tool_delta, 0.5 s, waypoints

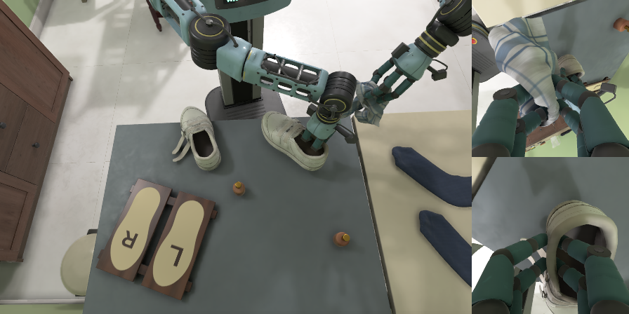R 189 708 349, 0 100 0, -72 0 -70, 1, tips 18 -9 129, 19 8 130, -19 6 130, -19 -9 130. L 321 593 417, -51 82 -27, -14 -38 -91, 0, tips 20 3 132, 19 -11 133, -19 0 128, -19 12 134. Base. Camera 795, -6 92 39, 100 6 0

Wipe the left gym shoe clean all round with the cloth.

R506542517499500572499t500520489i500466475m500463468r500533478 L500500500t499485492i500525487m500514493r500472485 B500500500
